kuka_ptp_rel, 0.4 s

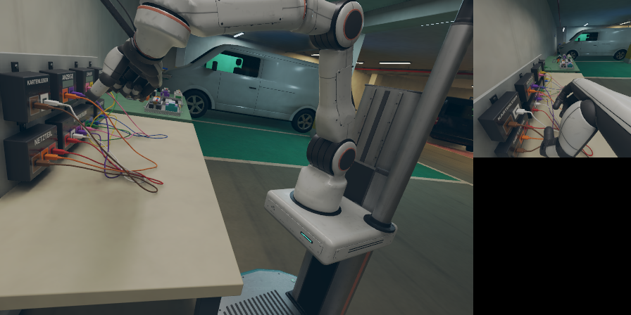R joints -3 17 91 -85 89 121, 692 -189 1101, 51 -35 -79, -43 -89 13, 29, tips 23 31 156, 23 102 158, 9 62 105, -14 57 94, -30 56 84. Torso joints 448. Base. Camera 709 496 1210, -50 -80 -31, -86 47 18

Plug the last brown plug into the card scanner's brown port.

PTP_REL {A1 -1.13, A2 -2.99, A3 9.75, A4 -0.22, A5 -3.22, A6 7.89}
GRIP(28.8)
